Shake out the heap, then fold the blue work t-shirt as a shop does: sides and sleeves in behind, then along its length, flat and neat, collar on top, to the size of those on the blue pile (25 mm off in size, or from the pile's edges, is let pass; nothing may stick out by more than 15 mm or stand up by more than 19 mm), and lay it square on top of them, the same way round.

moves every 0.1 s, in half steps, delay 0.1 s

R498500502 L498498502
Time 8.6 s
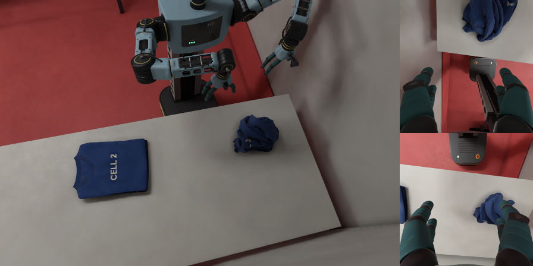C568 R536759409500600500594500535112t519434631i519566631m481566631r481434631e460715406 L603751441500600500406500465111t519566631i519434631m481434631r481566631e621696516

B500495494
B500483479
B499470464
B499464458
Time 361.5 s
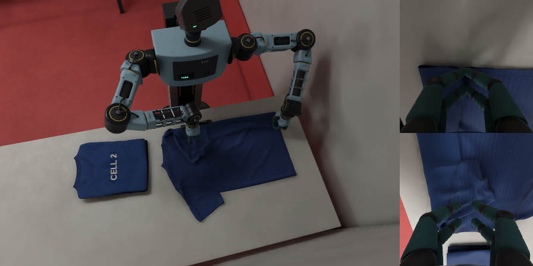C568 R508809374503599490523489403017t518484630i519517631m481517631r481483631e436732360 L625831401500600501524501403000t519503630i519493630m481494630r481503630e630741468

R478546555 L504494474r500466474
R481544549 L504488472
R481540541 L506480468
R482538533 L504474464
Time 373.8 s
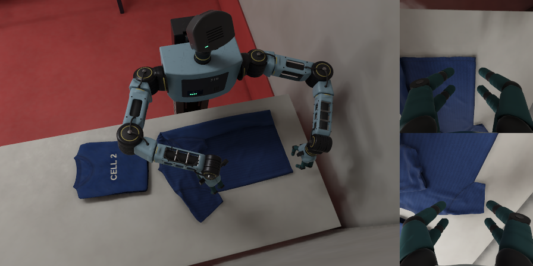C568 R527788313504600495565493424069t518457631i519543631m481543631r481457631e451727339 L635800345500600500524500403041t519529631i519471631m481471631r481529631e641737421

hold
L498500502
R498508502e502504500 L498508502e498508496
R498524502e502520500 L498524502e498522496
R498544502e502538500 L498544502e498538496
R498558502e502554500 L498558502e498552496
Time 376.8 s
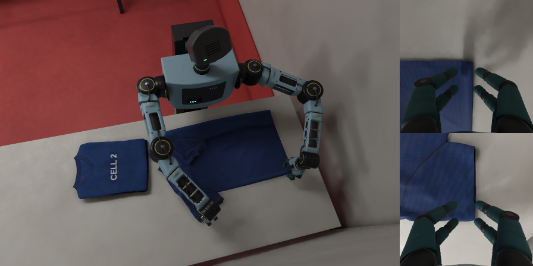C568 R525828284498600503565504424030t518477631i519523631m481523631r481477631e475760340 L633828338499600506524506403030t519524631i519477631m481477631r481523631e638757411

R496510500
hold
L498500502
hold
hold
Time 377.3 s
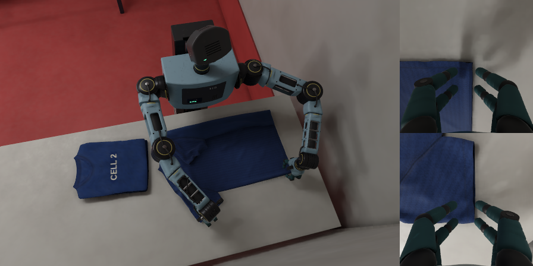C568 R524830283498600503565503424031t518477631i519523631m481523631r481477631e477762340 L633829338499600505524506403030t519524631i519477631m481477631r481523631e638758410

R498504504 L498504502
R500508506 L498508502
R500512506 L498512500
R500512506 L496514500
R500512506 L496514500
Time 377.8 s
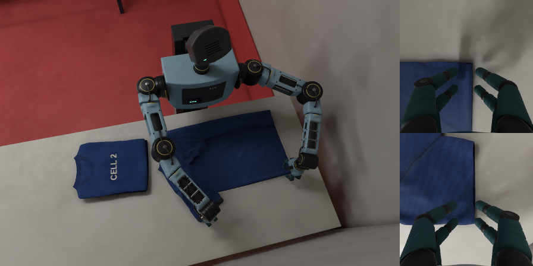C568 R525831284498600503565503424031t518477631i519523631m481523631r481477631e477762340 L633830338499600505524506403030t519524631i519477631m481477631r481523631e638758410

R500512506 L498514502
L498510502
hold
hold
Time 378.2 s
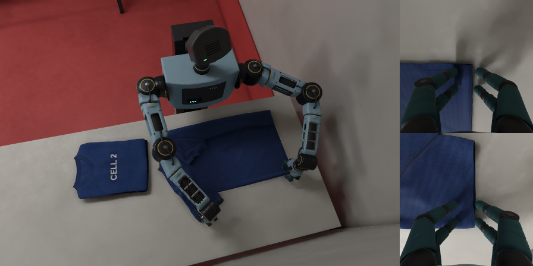C568 R525833284498600503565503424031t518477631i519523631m481523631r481477631e478763341 L632833338499600505524506403030t519524631i519477631m481477631r481523631e637759409

hold
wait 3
R496498506
hold
hold
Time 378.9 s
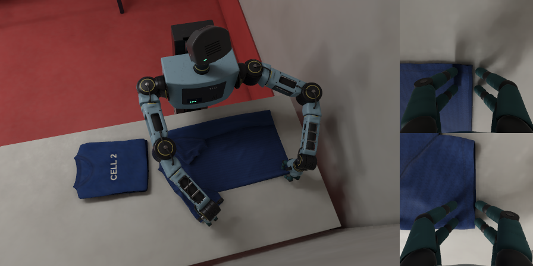C568 R525833284498600503565503424031t518477631i519523631m481523631r481477631e478763341 L632833338499600505524506403030t519524631i519477631m481477631r481523631e637759409

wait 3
R498500504 L498500502
R498502504 L498502502
R498504504 L498504502
R496506504 L498504502
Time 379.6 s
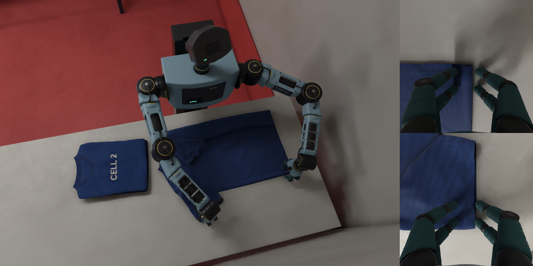C568 R525833284498600503565503424031t518477631i519523631m481523631r481477631e477763340 L632834338499600505524506403030t519524631i519477631m481477631r481523631e637759409

R496506504 L498504502
R496506504 L498504502
hold
L498504502
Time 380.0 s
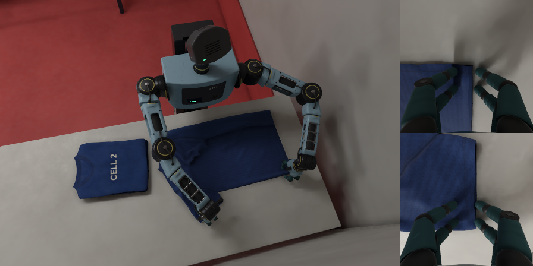C568 R525834284498600503565503424031t518477631i519523631m481523631r481477631e477764341 L632834338499600505524505403030t519523631i519477631m481477631r481523631e637759409

hold
Lt499500500i500499500
Rt501500500m500501500 Lr500501500
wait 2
R498504504500500500500t500504500i500496500m500496500r500504500 Lt500495500i500505500m500505500r500496500
R496504504 L498502504
Rt500504500i500496500r500504500 L498502506i500505500m500505500r500496500
R494504504t500504500i500496500m500496500r500504500 L498502506t500495500i500505500m500505500r500496500
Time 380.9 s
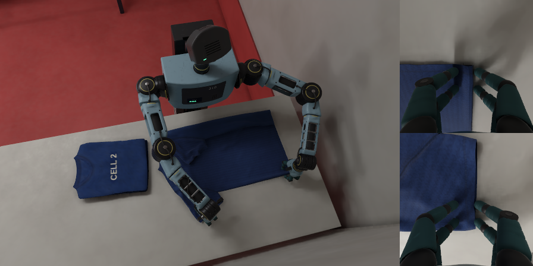C568 R525834284498600502566503425026t519479631i519521631m481522631r481479631e477764341 L632834338499600505524505403024t518520631i519479631m481479631r481521631e637759409

R496502506t500504500i500496500m500496500r500504500 L498502506t500495500i500505500m500505500r500496500
R496502506t500504500i500496500m500496500r500504500 Lt500495500i500505500m500505500r500496500
R496504506t500504500i500496500m500496500r500504500 L498502504t500495500i500505500m500506500r500496500
Rt500504500i500496500m500496500r500504500 L498502504t500495500i500505500m500506500r500496500
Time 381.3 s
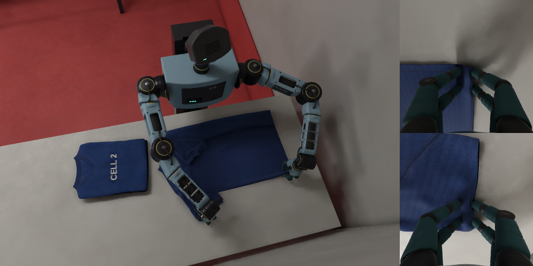C568 R525834285498600502565503424017t519484631i519517631m481517631r481483631e476764340 L632834339499600505524505403014t518514631i519484631m481484631r481517631e638759410

R496502504t500504500i500496500m500496500 L498502506t500495500i500505500m500506500r500496500
R496502504t500504500i500496500m500496500r500498500 Lt500495500i500505500m500506500r500496500
R496504504t500504500i500496500m500496500 L498504504t500495500i500505500m500506500r500496500
R496504504t500504500i500496500m500496500 L498504504t500495500i500506500m500506500r500495500
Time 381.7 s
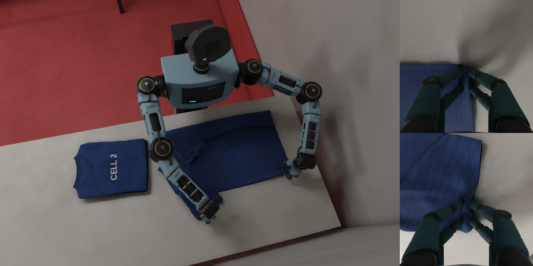C568 R524834285498600503566503425008t519488631i519512631m481513631r481486630e475764340 L632834339499600505524506403004t518509631i519489631m481489632r481513631e638759410

R496504504t500499500i500496500m500496500r500498501 L498502504t500494499i500507499m500507499r500501500
Ri500495500m500496500r500498501 Lt500497499i500502499m500507499r500501500
R498502502i500499500m500495500 L498504502t500498499m500508499
Rt500503499i500494497m500494497r500505498 Lt500493497i500509496m500508496r500493497
